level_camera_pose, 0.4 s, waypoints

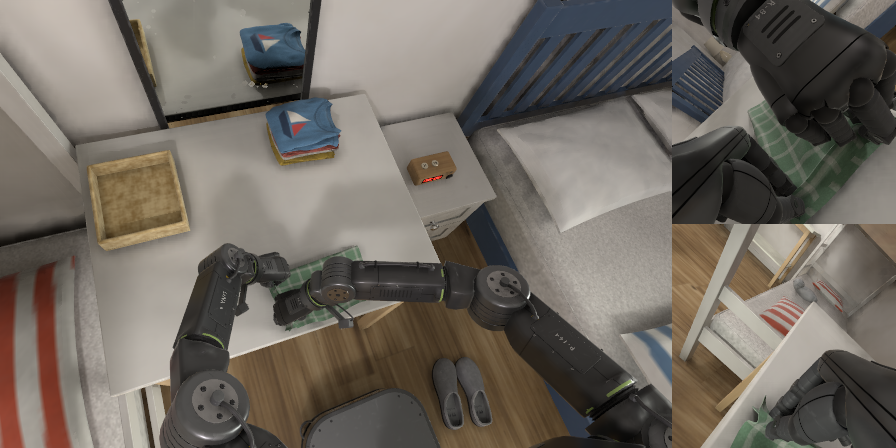R 34 922 159, 1 100 -1, -93 1 -36, 0, tips 11 31 106, 15 42 105, 6 42 105, -8 35 47, -18 35 43. L -2 922 244, 1 100 -2, -93 1 -36, 0, tips 13 -29 105, 15 -41 105, 6 -39 104, -9 -35 47, -18 -35 43. Base. Camera 1748, 14 91 39, 99 -15 0
R509730290501600499407501464000t500500500i500500500m500500500r500500500l500500500 L499731311501600498407501464000t500500500i500500500m500500500r500500500l500500500 B500500500

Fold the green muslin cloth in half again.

R509725290499600498407498464000t504528488i502488495m497490494r499501499 L500726311501600498407500464000t502477490i502512495m498507496l500499500
